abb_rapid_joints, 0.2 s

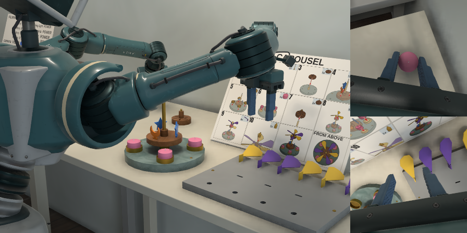R joints 122 49 -118 86 -70 89 43, 503 -306 117, 0 0 -100, -18 -98 0, 54. L joints 101 15 -125 43 -95 74 -90, 691 309 36, 29 50 -82, 86 -51 -1, 36. Torso joints 262. Base. Camera -570 -1013 496, 69 66 -29, 68 -73 -1
T_ROB_R: MoveAbsJ [121.6,48.8,-117.7,86.4,-69.7,88.7,42.6], vmax, fine, tool0;
T_ROB_R: g_MoveTo 53.7;
T_ROB_L: MoveAbsJ [100.9,15.3,-125.2,43.2,-94.7,74.0,-90.5], vmax, fine, tool0;
T_ROB_L: g_MoveTo 36.0;
Set_torso [262.2];
Set_base [0.0,0.0,0.0];

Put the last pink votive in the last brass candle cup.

T_ROB_L: MoveAbsJ [102.3,12.4,-122.4,45.2,-93.9,89.8,-71.4], vmax, fine, tool0;
T_ROB_L: g_MoveTo 26.1;
Set_base [-0.2,-0.1,0.0];
